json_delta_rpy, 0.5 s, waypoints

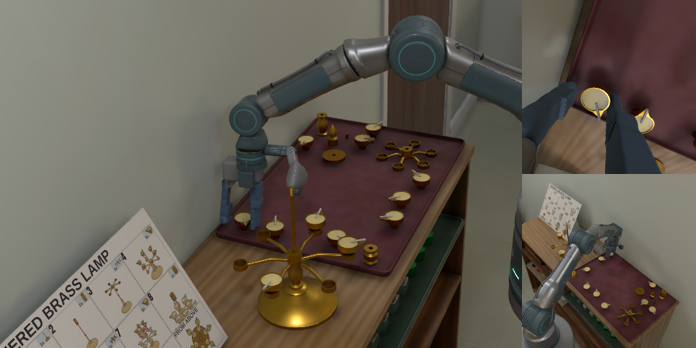R 749 1 879, 3 17 -98, -99 16 0, 51. Base. Camera 515 1593 1961, 11 -85 -51, -99 -9 -6

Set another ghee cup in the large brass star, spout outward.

{"arm": {"position": {"x": 1.0, "y": -0.2, "z": 0.6}, "rotation": {"roll": 0.2, "pitch": -0.3, "yaw": 0.0}, "grip": 0.33}, "base": {"forward": 0.1, "left": 0.2, "turn_left": 0.0}}
